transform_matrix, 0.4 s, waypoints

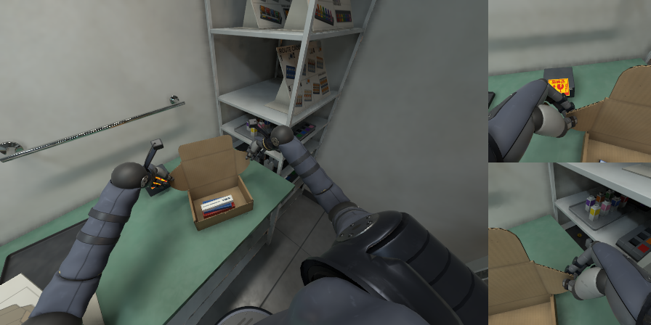R 567 -371 987, 29 47 -84, 76 -64 -9, 0, tips 13 41 123, 20 53 126, 4 55 126, -12 47 122, -28 49 110. L 626 -54 987, 11 -54 -83, -94 -34 9, 0, tips 14 -41 124, 21 -53 126, 4 -55 126, -12 -48 122, -28 -49 109. Base. Head -34 42. Camera 119 -47 1442, 62 -42 -67, -56 -83 0
right matrix: 0.578 0.762 0.293 0.567 0.609 -0.642 0.466 -0.371 0.543 -0.091 -0.835 0.987; gripper: 0.000; thumb: 0.013 0.041 0.123; index: 0.020 0.053 0.126; middle: 0.004 0.055 0.126; ring: -0.012 0.047 0.122; little: -0.028 0.049 0.110
left matrix: 0.330 -0.937 0.113 0.626 -0.771 -0.336 -0.541 -0.054 0.545 0.091 -0.833 0.987; gripper: 0.000; thumb: 0.014 -0.041 0.124; index: 0.021 -0.053 0.126; middle: 0.004 -0.055 0.126; ring: -0.012 -0.048 0.122; little: -0.028 -0.049 0.109
base: 0.000 0.000 0.000
head: -0.600 0.730

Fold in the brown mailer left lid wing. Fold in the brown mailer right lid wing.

right matrix: 0.750 0.530 0.395 0.555 0.393 -0.838 0.378 -0.335 0.532 -0.129 -0.837 0.988; thumb: 0.018 0.059 0.116; index: 0.020 0.039 0.120; middle: 0.005 0.047 0.122
left matrix: 0.567 -0.789 0.238 0.600 -0.629 -0.601 -0.494 -0.085 0.533 0.130 -0.836 0.989; thumb: 0.019 -0.059 0.117; index: 0.020 -0.039 0.120; middle: 0.004 -0.048 0.122; little: -0.028 -0.050 0.109
